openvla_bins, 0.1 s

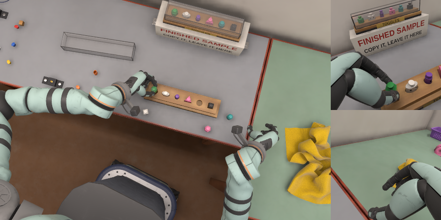R 274 50 991, -6 -38 92, 99 -11 1, 24, tips 13 14 105, 13 64 105, 6 36 62. L -36 -64 1036, 54 27 80, -26 95 -14, 6, tips 13 -26 104, 13 -52 105, 5 -38 53. Base. Camera 1070, 0 -15 -99

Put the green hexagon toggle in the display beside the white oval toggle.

128 128 128 128 128 128 76 128 128 128 128 128 128 128 128 128 128 128 129 128 129 126 0 128 128 128 128 128 128 128 128 128 128 128 128
